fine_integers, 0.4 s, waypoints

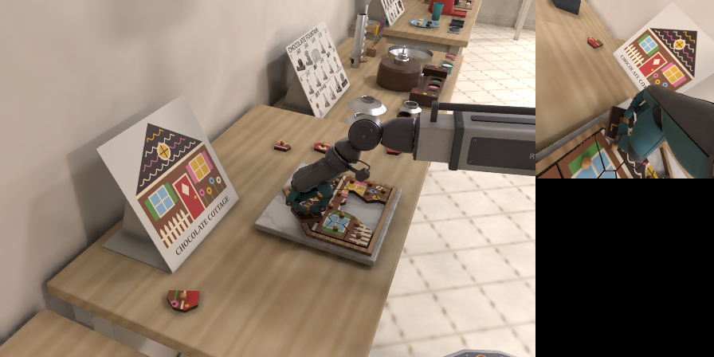R 565 357 65, -2 1 -100, 68 73 -1, 0, tips 18 36 104, 19 58 104, 7 32 70, -8 28 65, -17 31 57. Base. Camera 29 1027 721, 59 -59 -55, -69 -72 4
56539,35708,6533,-11452,-29001,-14,0,1796,3598,10402,1930,5831,10376,675,3192,6987,-766,2805,6467,-1689,3094,5676,0,0,0

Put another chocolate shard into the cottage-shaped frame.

60314,32030,6476,-20050,-23934,-10,50,1805,3988,10110,2027,5228,10047,670,3190,6970,-786,2798,6430,-1625,3062,5747,-9,-1,0
